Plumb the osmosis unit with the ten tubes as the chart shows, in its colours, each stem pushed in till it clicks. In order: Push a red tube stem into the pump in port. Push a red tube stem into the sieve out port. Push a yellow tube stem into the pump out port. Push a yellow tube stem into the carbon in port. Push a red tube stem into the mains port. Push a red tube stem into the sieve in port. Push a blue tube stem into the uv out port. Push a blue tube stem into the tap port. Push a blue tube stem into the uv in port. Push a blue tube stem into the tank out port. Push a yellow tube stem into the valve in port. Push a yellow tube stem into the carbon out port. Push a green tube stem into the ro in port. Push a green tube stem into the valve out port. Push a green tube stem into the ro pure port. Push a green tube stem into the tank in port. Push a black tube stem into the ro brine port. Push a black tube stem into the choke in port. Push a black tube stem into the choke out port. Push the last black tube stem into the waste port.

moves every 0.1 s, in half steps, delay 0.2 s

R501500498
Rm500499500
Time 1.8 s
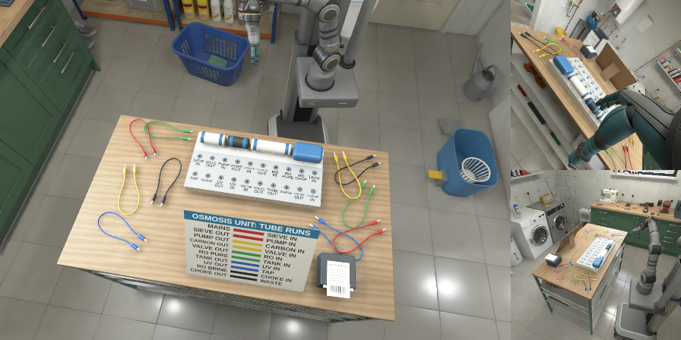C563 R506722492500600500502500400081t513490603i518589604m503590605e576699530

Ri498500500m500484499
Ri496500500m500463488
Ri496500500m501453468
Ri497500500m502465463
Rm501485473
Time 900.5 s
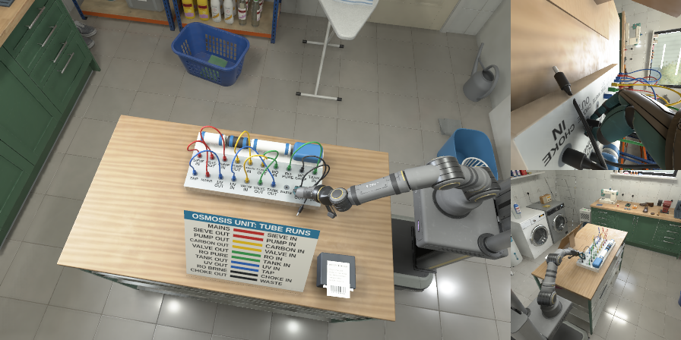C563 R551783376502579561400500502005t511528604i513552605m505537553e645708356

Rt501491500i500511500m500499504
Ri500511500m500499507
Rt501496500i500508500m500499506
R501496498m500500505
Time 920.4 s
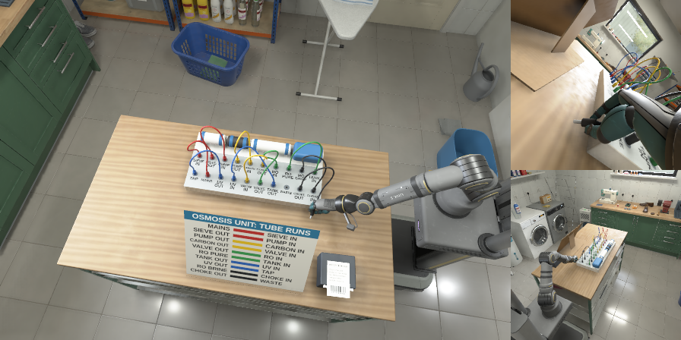C563 R561786353472596506409471529001t512530604i513550605m505537553e657697348

R464468494526500497500
R468474501526494489500
R473480507528492483500
R476482510526490480500
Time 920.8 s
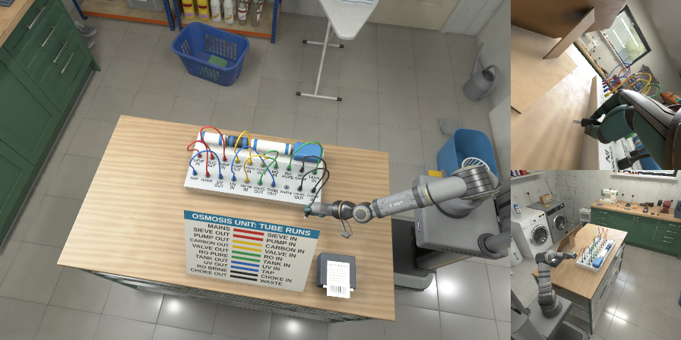C563 R554780351470593520410465526001t512530604i513550605m505537553e656699344

R478484512526490480500
R477484514526490482500
R477486516528490483500
R477486516528490483500
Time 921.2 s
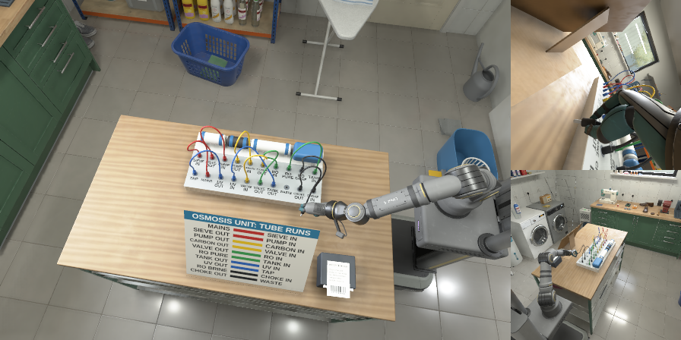C563 R550777352480592534405473516001t512530604i513550605m505537553e652702347

R479488517528490481500
R479488517526490480500
R480490519526490480500
R481488524526490482500
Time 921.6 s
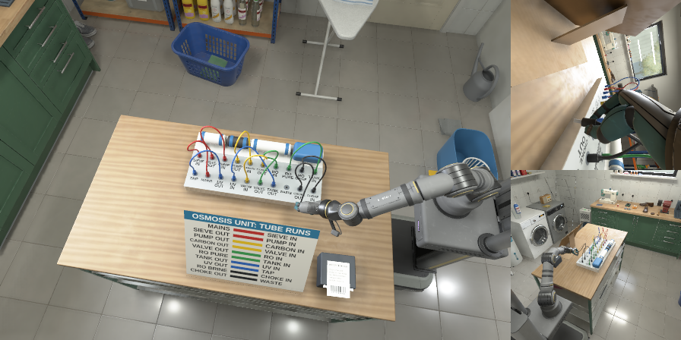C563 R547775355487587548402482506001t512530604i513550605m505537553e648706349

R480488528525490484500t502521491
R477488537525492486500
R473488553524492488500
R473490567524494490500
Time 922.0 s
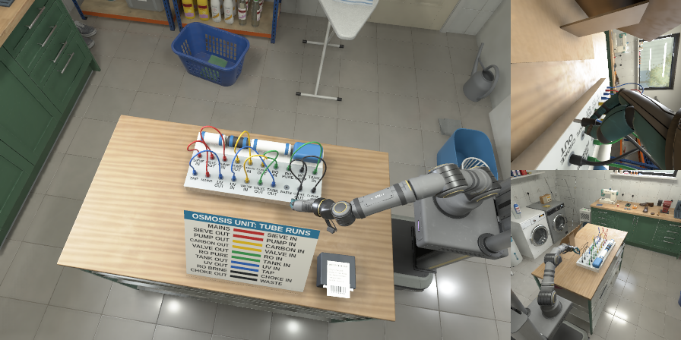C563 R543773360493579561400492498001t512530604i513550605m505537553e645710351

R476498570519494493500
R482506563514496496500
R490512549
R496516534504500499500
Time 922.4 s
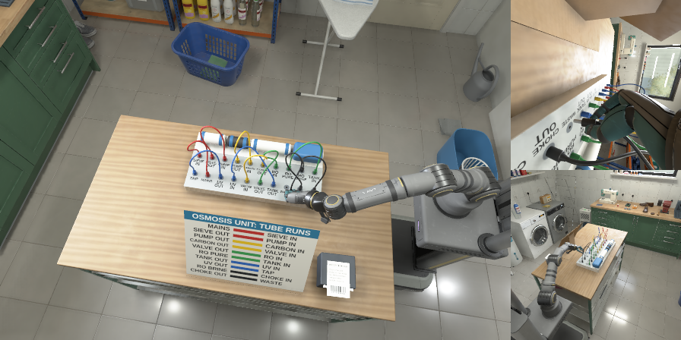C563 R539771371495571570400499494001t511530604i513550605m505537553e641715354

R499512518
hold
hold
hold
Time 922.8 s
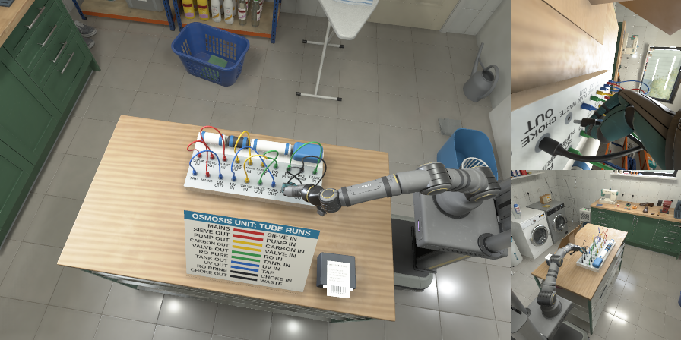C563 R538774376495569572400500493001t511530604i513550605m505537553e640716355

hold
hold
Rt501521491
hold
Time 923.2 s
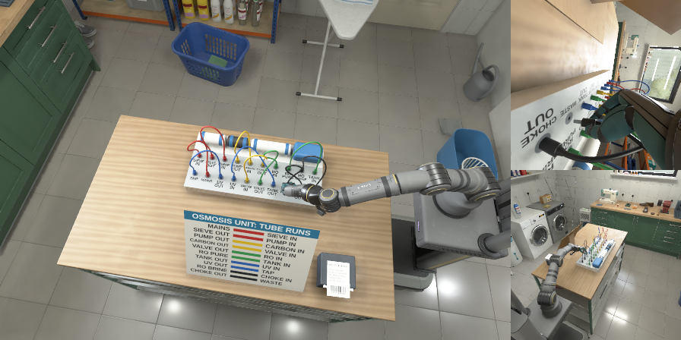C563 R537774376495569572400500493001t511530604i513550605m505537553e640716355

R499504504
R495508505
R495512505
R497510503
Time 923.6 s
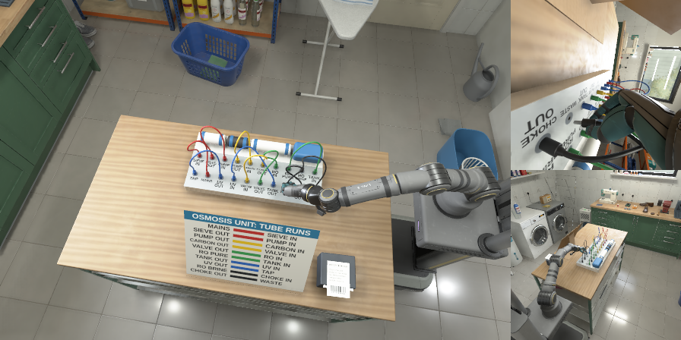C563 R537774376495569572400500493001t510530604i513550605m505537553e640717355

R499508502
R501508502
R501510502
R501510502
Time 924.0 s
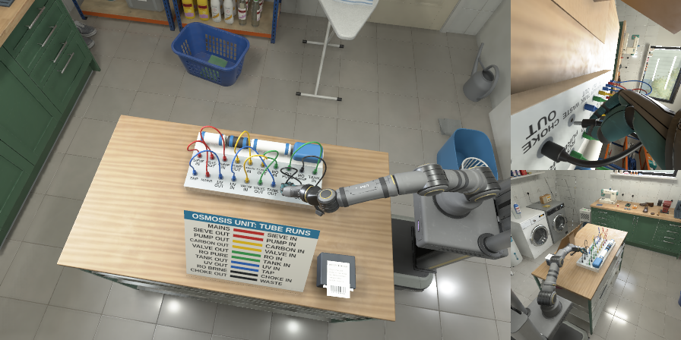C563 R537776377495569572400500493001t509530604i513550605m505537553e639718355

hold
hold
hold
hold
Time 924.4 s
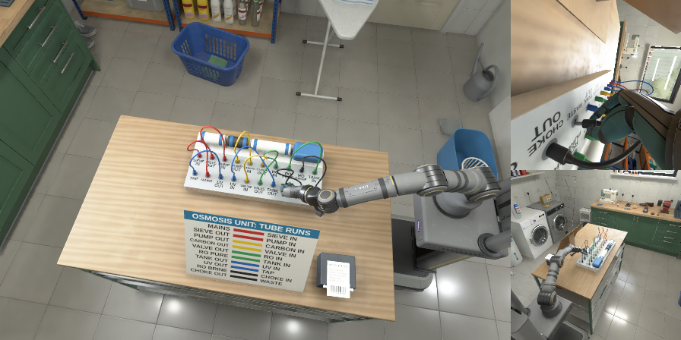C563 R537778377495569572400500493001t508531603i513550605m505537553e639719355

hold
Rt506520491
R499496502
R499490502
R499488502496500505500
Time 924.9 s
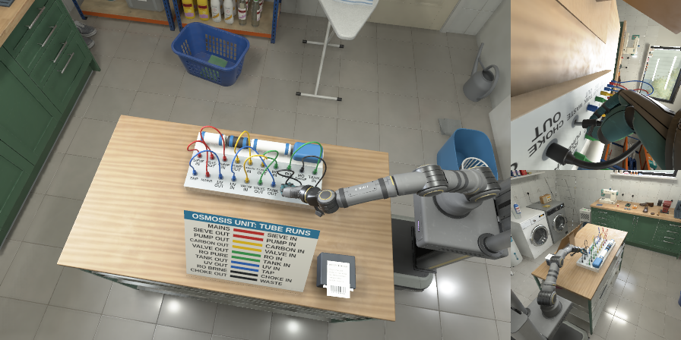C563 R537778377495569572400500493001t509531603i513550605m505537553e639719355

R501486502492500512500
R501492502489498518500
R503494503489498518500
R501498502492500512500
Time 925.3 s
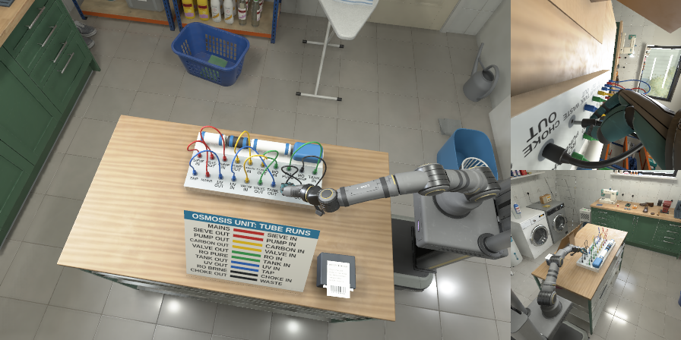C563 R537776377491571570400494493001t510530603i513550605m505537553e641716355

hold
hold
hold
R502500501
